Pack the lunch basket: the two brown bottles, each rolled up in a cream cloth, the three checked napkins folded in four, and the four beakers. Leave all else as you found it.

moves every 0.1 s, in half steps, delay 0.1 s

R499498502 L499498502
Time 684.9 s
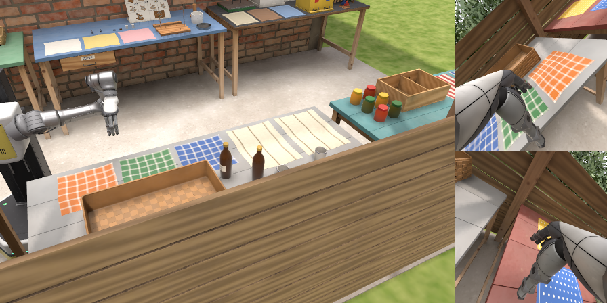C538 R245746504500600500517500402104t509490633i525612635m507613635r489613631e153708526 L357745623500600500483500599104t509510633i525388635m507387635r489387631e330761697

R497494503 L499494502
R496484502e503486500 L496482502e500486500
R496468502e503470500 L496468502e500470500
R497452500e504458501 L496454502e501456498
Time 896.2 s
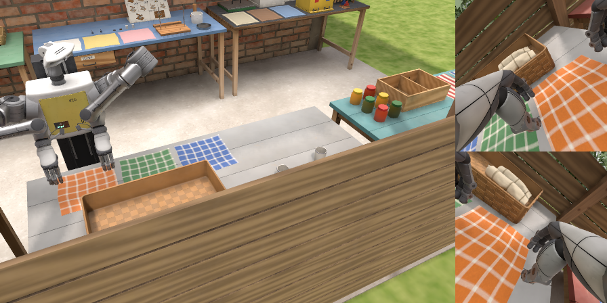C538 R311766549500600500541501409050t513517634i525584636m506584635r489584632e229701528 L358767571500600500459500591049t513482634i525417635m507416635r489415632e408660616

R499562502 L502562501e496548452
R500562503 L500562503e497550453
R500558503 L500560503e498552456
R500548503 L499548502e499544467
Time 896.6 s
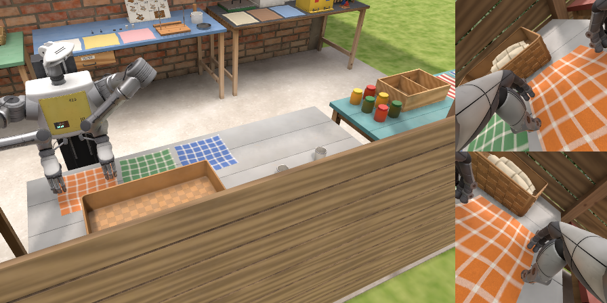C538 R312780549500600500541500409050t513517634i525584636m506584635r489584632e230710526 L359780570500600500459500591049t513482634i525417635m507416635r489415632e408670607

R499532502 L500534503e500532479
R499516502 L499516504
R500504503
hold
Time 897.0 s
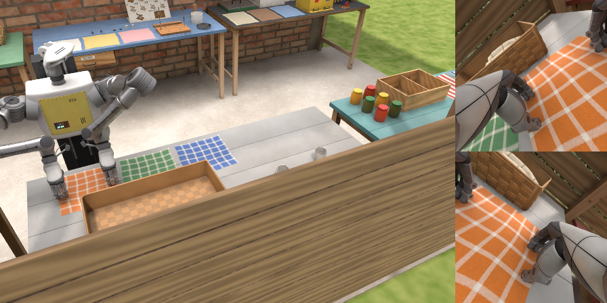C538 R312786549500600500541500409050t513517634i525584636m506584635r489584632e231713526 L359786570500600500459500591049t513482634i525417635m507416635r489415632e407674604

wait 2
R499498502
L500498500
R500498500 L500500500
R500498500
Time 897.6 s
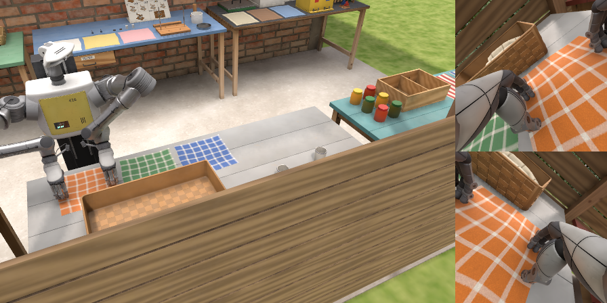C538 R311786549500600500541500409050t513517634i525584636m506584635r489584632e231713526 L359786570500600500459500591049t513482634i525417635m507416635r489415632e407674604

hold
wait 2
R499500502 L500502503
R499502502 L502504501
L500506500
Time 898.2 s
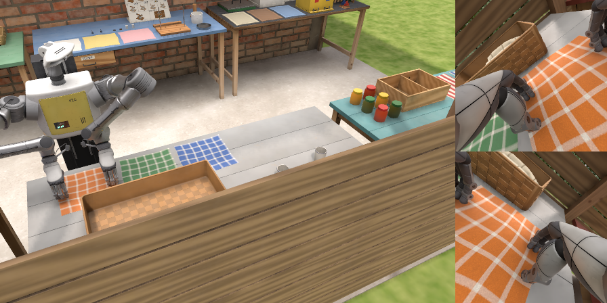C538 R311786549500600500541500409050t513517634i525584636m506584635r489584632e231714526 L359787570500600500459500591049t513482634i525417635m507416635r489415632e408674604

L499504502
R500502503 L499506502
hold
hold
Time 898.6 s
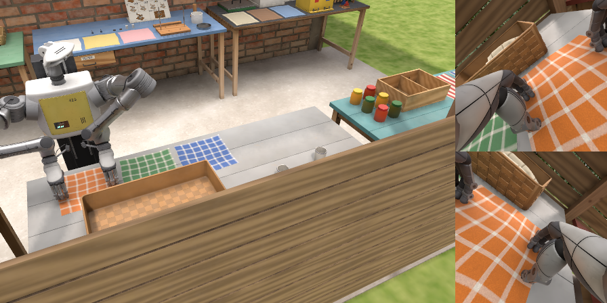C538 R311787549500600500541500409050t513517634i525584636m506584635r489584632e231714526 L359787570500600500459500591049t513482634i524417635m507417635r489415632e407675603

R500500500 L500504503m500499500
R500502500 Li501499501m500498501
Rm501500500
hold
L499506502i501499500
Rm500501500
R499504502
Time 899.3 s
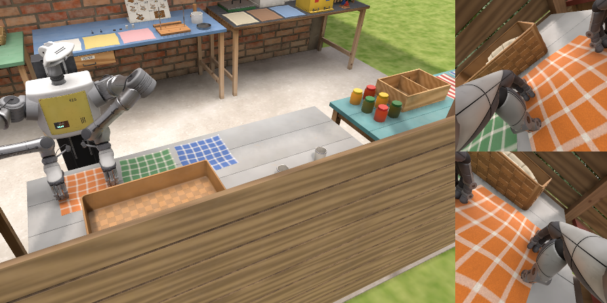C538 R311787549500600500541500409050t513517634i525583635m507583635r489584632e231714526 L359787570500600499459501591049t513482634i525417635m507417635r489415632e407675603

hold
Rt500501500i500501500
Rm500501501 Li501498500
hold
Rt501503500i500497500m500497500r500496500 Lt500497500i500503500m500503500r500504500
Rt501505500i500495500m500495500r500495500 L499504502t501496500i500505500m500505500r500505500
R500502500r500494500 Lr500505500
Rt501504500i500495500m500496500r500494500 Lt501496500i500505500m500505500r500505500
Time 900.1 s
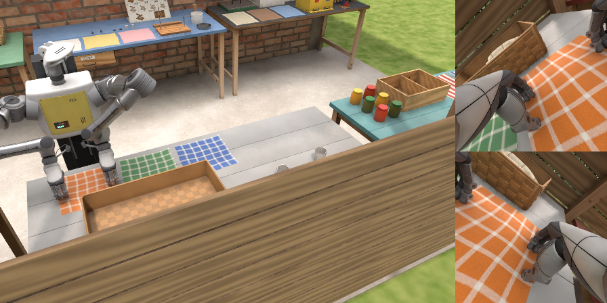C538 R311787549500600500541500409043t514521634i525580635m507579635r489579632e231714526 L359787570500600499459501591044t514480634i525420635m507420635r489420632e407675603

R500502503t501504500i500495500m500496500r500494500 L500504503t501496500i500505500m500505500r500505500
Ri500495500m500496500r500494500 Lm500505500r500505500
Rt501504500i500495500m500496500r500494500 Lt501496500i500505500m500505500r500506500
R499504502t501504500i500495500m500496500r500494500 Lt501496500i500505500m500505500r500506500
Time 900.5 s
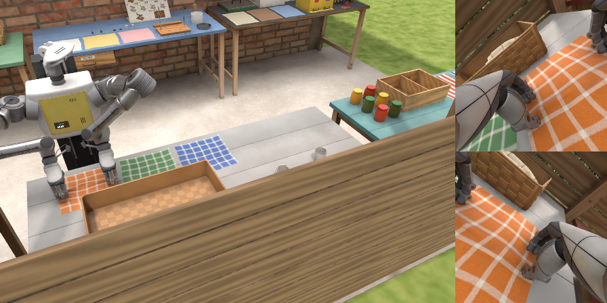C538 R312787549500600500541500409034t514524634i525575635m507575635r489572632e231714526 L359787570500600500459500591036t514477634i525424635m507426635r489427632e407675603

Rt501504500i500495500m500496500r500494500 L500506503t501496500m500505500r500506500
Rt501504500i500495500m500496500r500494500 Lt501496500i500505500m500505500r500506500
Rt501504500i500495500m500496500r500494500 Lt501495500i500504500m500505500r500506500
R499502502t501504500i500495500m500496500r500494500 L502504501t501495500i500504500m500505500r500506500
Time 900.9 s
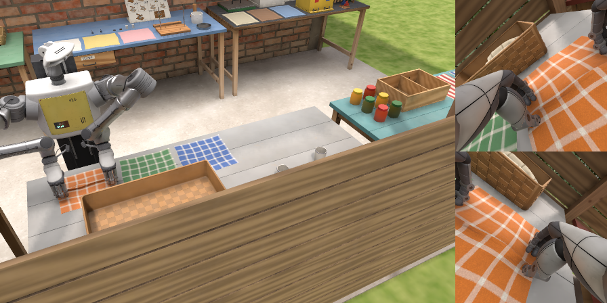C538 R311787549500600500541500409025t515528634i525570635m507570635r489564632e231714526 L359787570500600500459500591028t514475634i525430635m507432635r489434632e408675603

Rt501505500i500495500m500496500r500494499 Lt501494500i500504500m500505500r500506500
R500504503t501505500i500495500m500496500r500494499 Lt501494500i500504500m500505500r500506500
Rt501505500i500495500m500496500r500494500 Lt501493500i500504500m500505500r500506500
Rt501505500i500495500m500496500 Lt501493500i500504500m500505500r500506500
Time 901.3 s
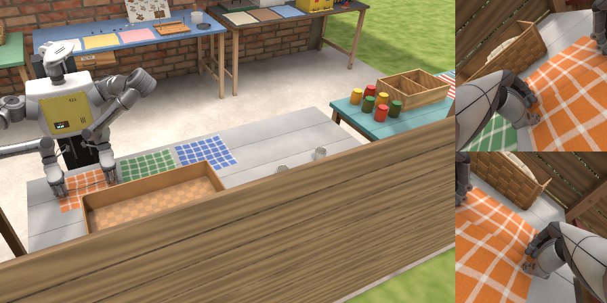C538 R311787549500600500541500409014t516534634i525564635m507565635r489556631e231714526 L359787570500600500459500591019t515472635i525435635m507438635r489442632e408675604

Rt501505500i500495500m500495500r500495500 L500506500t501492500i500505500m500505500r500506500
Rt501505500i500495500m500495500 L500506500t502491499i500505500m500505500r500505499
R499502502t501505500i500494500m500495500 Lt502490499i500505500m500505500
R499504502t501505500i500494500m500495500 L500504500t502490499i500505500m500505500
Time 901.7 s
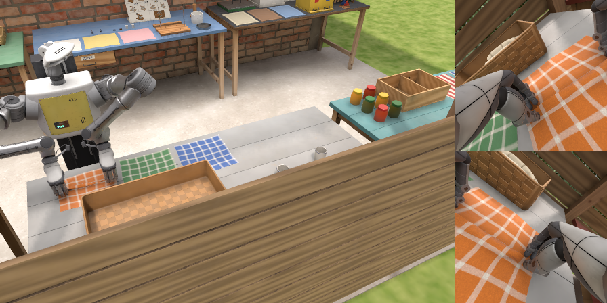C538 R311787549500600500541500409003t517539634i525558636m507559635r489552631e231714526 L359787570500600501459499591008t516467635i525441635m507445636r489448631e408675604

Rt501505500i500494499m500495500 Li500505500m500505500
Rt501506500i500495499m500495500 Lt501492500i500505500
R499502502t500501500m500494500 Lt501495499i500506499
Rt502515495i497491497m499495498 Lt502483495i498507497m499505497
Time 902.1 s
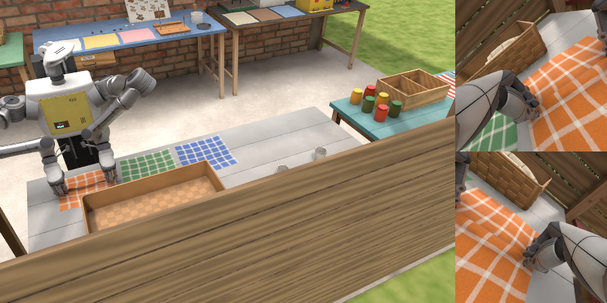C538 R311786549500600500541500409000t517540636i526554636m507555636r489551631e231714526 L359786570500600500459500591001t516464636i525446636m507447636r489449631e408674604

Rt504530488i495484493m499491495 Lt504469488i496514494m499509495
Rt505540481i494480490m499489493 Lt505459481i495518491m498512493
Rt505539481 Lt505461481
Rt505539481 Lt505461482
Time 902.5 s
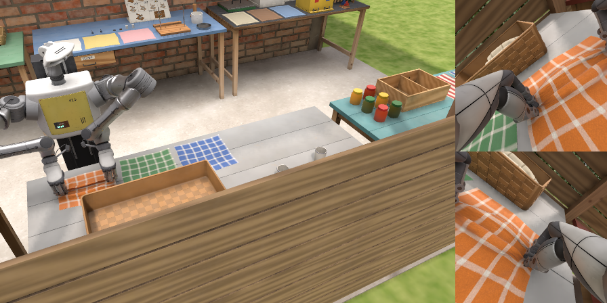C538 R311786549500600500541500409000t517541635i524553635m509554636r489551631e231714526 L359787570500600500459500591000t517461635i524448635m509447636r489449631e408675604

Rt505538481 L502506501t505461481
Rt505538481 Lt505461481
Rt505538481 Lt505461481
Rt505538481 L502504501t505462481
R500504500t505538481 Lt505462481
Rt505538481 Lt505462481
Rt505538481 L502506501t505462482
Rt505538481 Lt505462482
R499502502t505538481 Lt505462482
Rt505538481 Lt505462482
Rt505538481 L502504501t505462482
R500504500t505538481 Lt505462482
Rt505538481 Lt505462482
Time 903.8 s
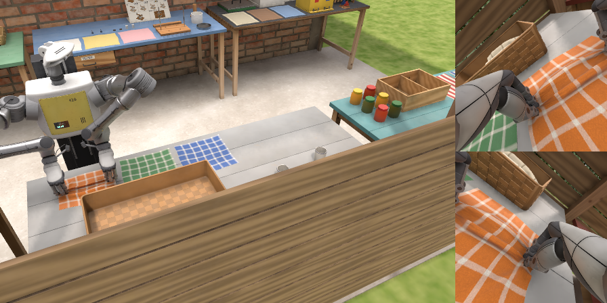C538 R311786549500600500541500409000t517541635i525553635m509554636r489551631e231714526 L359787570500600500459500591000t517461635i524448635m509447636r489449631e408675604

Rt505538481 L502506501t505462482
R499502502t505538481 Lt505462482
Rt505538481 Lt505462482
Rt505538481 Lt505462482
R499504502t505538481 Lt505462482
Rt505538481 L502504501t505462482
Rt505538481 Lt505462482
Rt505538481 Lt505462482
Rt505538481 Lt505462482
Rt505538481 Lt505462482
Rt505538481 Lt505462482
Rt505538481 Lt505462482
R499498502t505538481 L500500503t505462482
R499488502t505538481 L500490503t505462482
R500476503t505538481 L500478503t505462481
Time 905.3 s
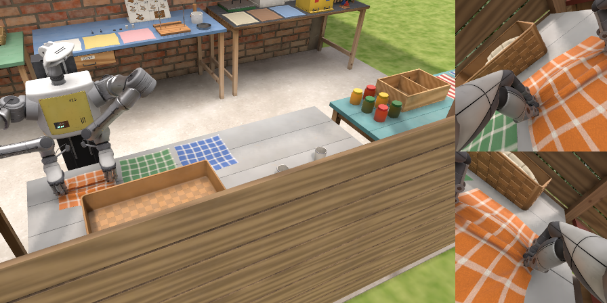C538 R311786549500600500541500409000t517541635i525553635m509554636r489551631e230713526 L359786570500600500459500591000t517461635i524448635m509447636r489449631e408674604

R499464504t505538481 L497464503t505462481
R499458504t505538481 L498458506t505462481
R499456504t505538481 L498456506t505462481
R499456507502500501500t505538481 L496456507503500503500t505462481
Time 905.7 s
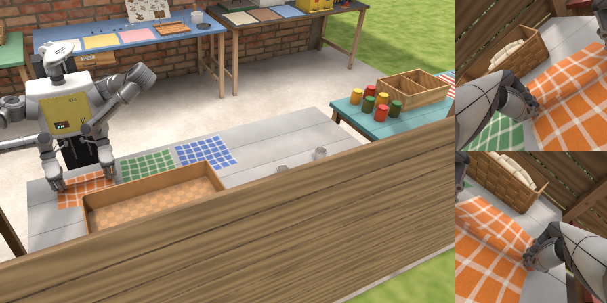C538 R311778549500600500541500409000t517541635i525553635m509554636r489551631e230708526 L358778571500600500459500591000t517461635i524448635m509447636r489449631e408668609

R497458510506500502500t505538481 L495456509506500502500t505462481
R495458512509500505500t505538481 L495458512509500505500t505462481
R493460515513500506500t505538481 L494460513513500506500t505462481e506468536
R493462518515500507500t505538481 L494462516515500507500t505462482
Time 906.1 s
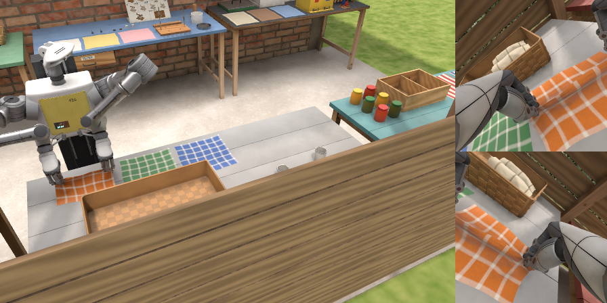C538 R310770552497600506541507409000t517541635i525553635m509554636r489551631e228702528 L357770573497600506459493591000t517461635i524448635m509447636r489449631e409661616

R492462519516500506500t505538481 L492464519516500506500t505462482
R492464519515500507500t505538481 L490464521515500507500t505462482
R490464521515500507500t505538481 L490464521515500507500t505462482
R492466522513500506500t505538481 L489466522513500506500t505462482
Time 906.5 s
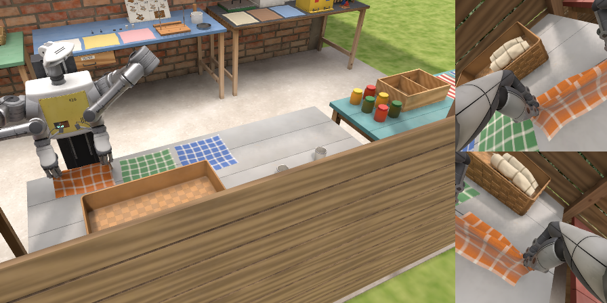C538 R308762556492598516540518410000t517542635i525553635m509554636r489551631e226698529 L355762577493598517459482590000t517461635i524448635m509447636r489449631e411657624

R491466523512500505500t505538481 L491466523513500506500t505462482
R489468525512500505500t505538481 L489466525510500506500t505462482
R488470527510500506500t505538481 L488468527510500506500t505462482
R488470529510500506500t505538481 L487472528512500505500t505463482
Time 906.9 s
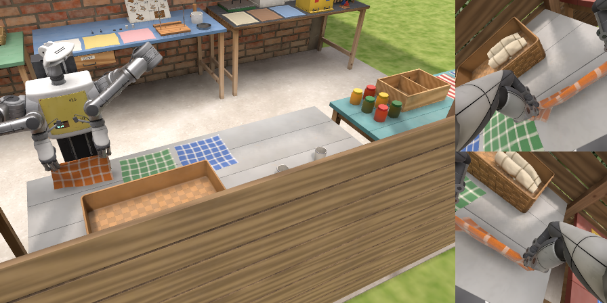C538 R306755561489596524540527412000t517542635i525553635m509554636r489551631e225695530 L353756582489596524460473588000t517460635i525447635m509446636r489449631e414655629

R487472531509500505500t505538481 L487472528512500505500t505463482e503492518
R488476527510500503500t505538481 L488476527509500505500t505463482
R490482521507500504500t505537481 L491482523506500502500t505463482
R494488513t505537481 L496490515504500501500t505463482
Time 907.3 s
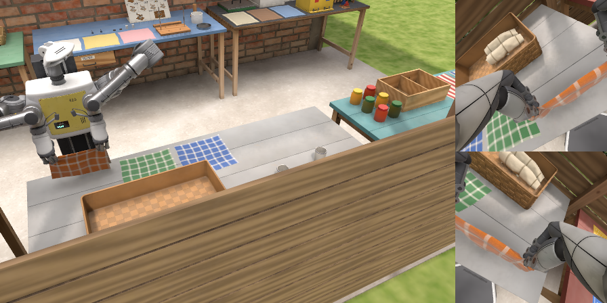C538 R304751566486594530539533414000t517542635i525553635m509554636r489551631e225692530 L351751588486594530461467586000t517460635i525447635m509446636r489449631e414653633

R496496507502500501500t505537481 L498496506t505463482
Rt505537481 Lt505463482
Rt505537481 Lt505463482
Rt505537481 Lt505463482
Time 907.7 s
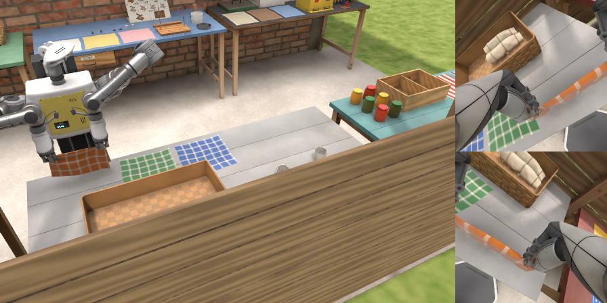C538 R303750567486594531539534414000t517542635i525553635m509554636r489551631e225692530 L350750588486594531461466586000t517460635i525447635m509446636r489449631e414653633

R500498503t505537481 Lt505463482
Rt505537481 Lt505463482
R502498504t505537481 Lt505463482
Rt505537481 Lt505463482
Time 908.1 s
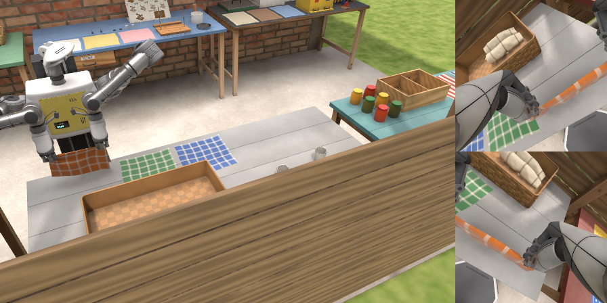C538 R303750567486594531539534414000t517542635i525553635m509554636r489551631e226692530 L350750588486594531461466586000t517460635i525447635m509446636r489449631e414653633

Rt505537481 Lt505463482
Rt505537481 Lt505463482
Rt505537481 Lt505463482
Rt505537481 Lt505463482
Rt505537481 Lt505463482
Rt505537481 Lt505463482
Rt505537481 Lt505463482
R500500500t505537481 Lt505463482
R501506496t505537481 L501504496t505463482
R503512490t505537481 L503512490t505463482
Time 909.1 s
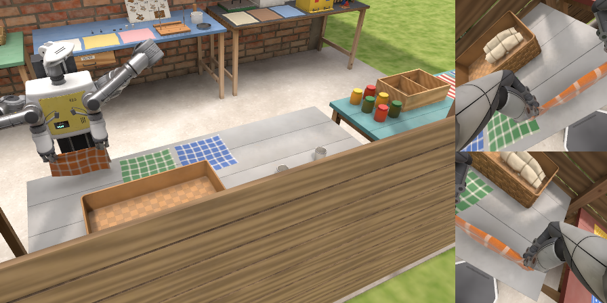C538 R304750567486594531539534414000t517542635i525553635m509554636r489551631e226692530 L350750588486594531461466586000t517460635i525447635m509446636r489449631e414653633

R506518484t505537481 L507518485t505463482
R508522478t505537481 L508522481t505463482
R509524477t505537481 L511524478t505463482
R509524477t505537481 L509522477t505463482
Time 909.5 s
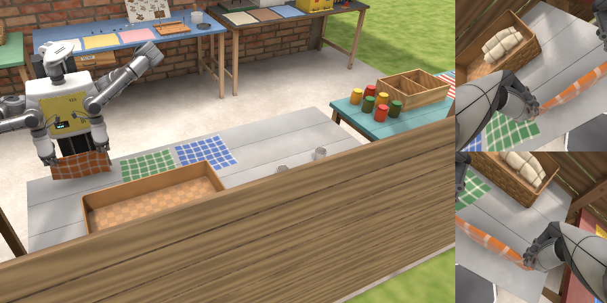C538 R305754563486594531539534414000t517542635i525553635m509554636r489551631e225696529 L352755584486594531461465585000t517460635i525447635m509446636r489449631e415656629

R511522478501500498500t505537481 L511522478t505463482
R511520478t505537481 L511522478502500501500t505463482
R511520475502500501500t505537481 L512522476t505463482e503518481
R511522475502500501500t505537481 L512520473502500501500t505463482e501516483
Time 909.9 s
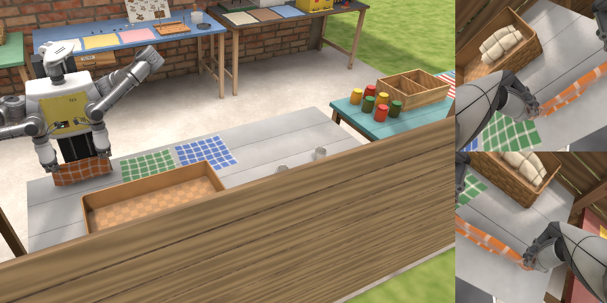C538 R307759558486594532539535415000t517542635i525553635m509554636r489551631e225700528 L354759579485593533461464585000t517460635i525447635m509446636r489449631e415660625

R511522475502500501500t505537481 L511520475502500501500t505463482e503518481
R511522475503500500500t505537481 L509522477503500503500t505463482e504522480
R512522476503500500500t505537481 L511522478t505463482
R511524478t505537481 L512524476502500501500t505463482
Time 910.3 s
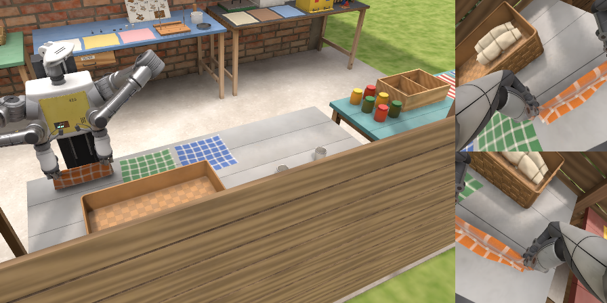C538 R310764552485593534538538416000t517542635i525553635m509554636r489551631e226704528 L357764574484593534462462584000t517460635i525447635m509446636r489449631e416664622

R511524478502500501500t505537481 L511524478t505463482
R510524479t505537481 L510524479502498501500t505463482
R510524479502502501500t505537481 L510524479t505463482
R510524479t505537481 L510524479502500501500t505463482
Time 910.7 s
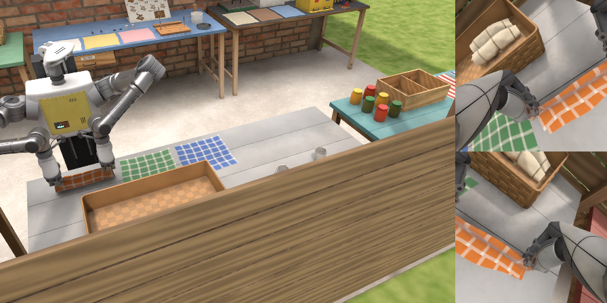C538 R312769548484592536538539416000t517542635i525553635m509554636r489551631e227707527 L359769569483592536462461584000t517460635i525447635m509446636r489449631e416668618

R511524478502500501500t505537481 L510524479t505463482
R510526479t505537481 L510526479502500501500t505463482
R510526479503500500500t505537481 L510526479503500500500t505463482
R507526480t505537481e508512499 L508526481t505463482
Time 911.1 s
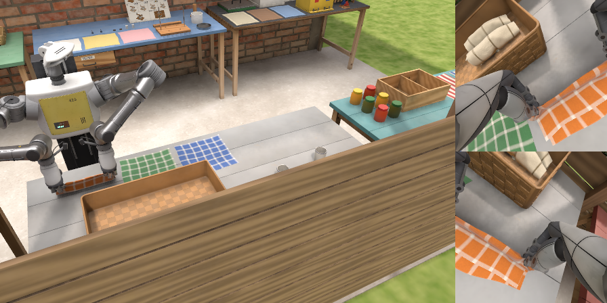C538 R314775543483591537537541417000t517542635i525553635m509555636r489551631e228711526 L361775564483591537462459583000t517460635i525447635m509446636r489449631e417673614

R507526480t505537481 L508526481500500500500t505463482
R508526481500500500500t505537481 L510526482t505463482e497520482
R510526482t505537481 L510526482502500501500t505463482
R510526482t505537481 L508524481t505463482
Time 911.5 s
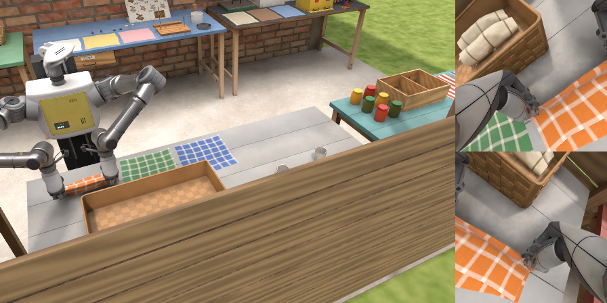C538 R316781538483591538537542417000t517542635i525553635m509555636r489551631e230713526 L363780560483591538463458583000t517460635i525447635m509446636r489449631e416677611

R507520485500500500500t505537481 L507520485t505463482
R503512490t505537481 L505512491t505463482
Rt505537481 L501506498t505463482
R499500502t505537481 Lt505463482
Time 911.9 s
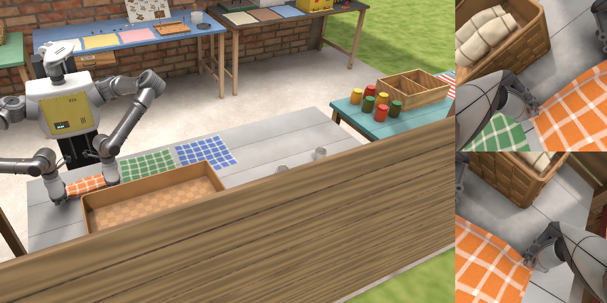C538 R317785535483591539537543418000t517542635i525553635m509555636r489551631e231715526 L364784557482590539463457582000t517460635i525447635m509446636r489449631e416679609

R500500503t505537481 Lt505463482
Rt505537481 Lt505463482
Rt505537481 Lt505463482
Rt505537481 Lt505463482
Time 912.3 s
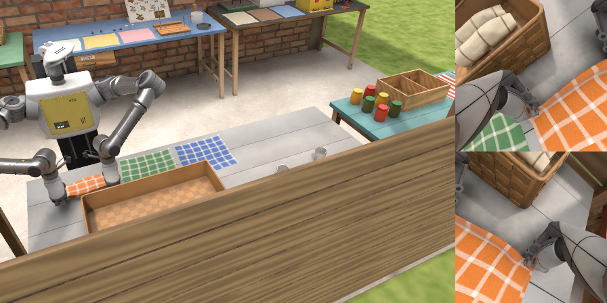C538 R318785535483591539537542417000t517542635i525553635m509555636r489551631e231715526 L364785557482591539463457582000t517460635i525447635m509446637r489449631e416680609

Rt505537481 Lt505463482
Rt504532485i495483492m497492495r500503501 Lt504468485i496514493m497509494r500497501
Rt501512494i499500498m498503498r500508500 Lt501487494i499499499m498497498r500488501
R499496502t498490499i500516501m498516500r500520501 L500498500t498509499i500483500m498483499r500478501
Rt497482500i500523501m499518500r500521500 Lt497517500i498478501m499480499
Rt496479501i499520499m499515500 L499498502t496521502i499481500m499483500r500491499
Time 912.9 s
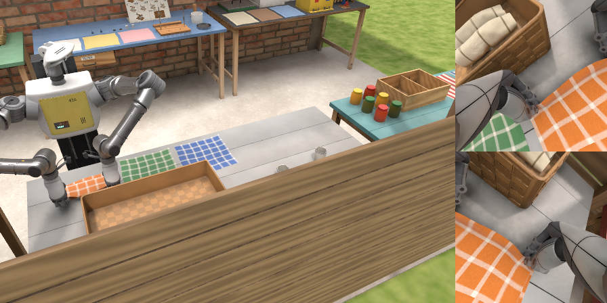C538 R317785535483591539537542417007t517540633i526562636m507564635r489565632e231715526 L364784557482591539463457582007t517460633i526438635m507436635r489432632e416680609

Rt498489500i499509499m500508500r500507499 Lt498510501i499490500r500494499
Rt500497500m500503500 Li499497500
Rt500501500i500501500 Lt500499500r500497500
hold
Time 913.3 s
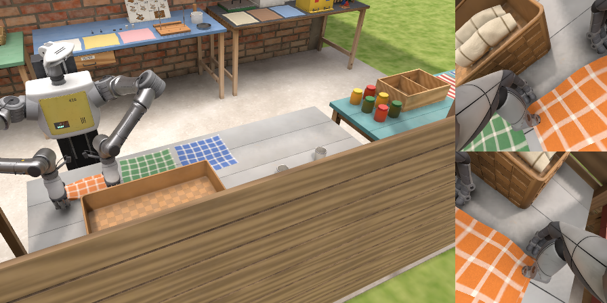C538 R317784535483591539537542417034t514525634i525576635m507576635r489576631e231715526 L364784557482591539463457582035t514475634i525425635m506424635r489424631e416679609

hold
Ri500501501 L500498503
R500498503
hold
L499498502
L499496502
R500498503
hold
